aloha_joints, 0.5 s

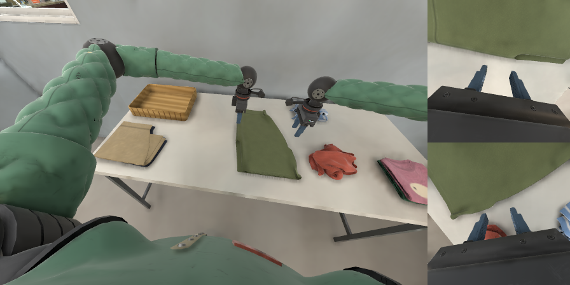R joints 98 59 -107 117 88 -78 -32, 679 -292 933, 0 1 -100, 100 0 0, 49. L joints 93 27 -101 105 90 -80 -12, 724 -18 932, 0 0 -100, -100 0 0, 50. Torso joints 666. Base. Head 10 50. Camera 140 10 1420, 63 11 -77, 17 -98 0
[1.626, 0.471, -1.769, 1.825, 1.563, -1.388, -0.218, 0.45, 1.704, 1.028, -1.869, 2.050, 1.543, -1.370, -0.560, 0.45, 0.666, 0.000, 0.000, 0.000, 0.174, 0.872]

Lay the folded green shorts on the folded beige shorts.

[1.548, 0.412, -1.804, 1.805, 1.481, -1.341, -0.163, 0.54, 1.612, 0.947, -1.893, 1.984, 1.465, -1.291, -0.526, 0.54, 0.672, 0.000, 0.000, 0.000, 0.174, 0.872]
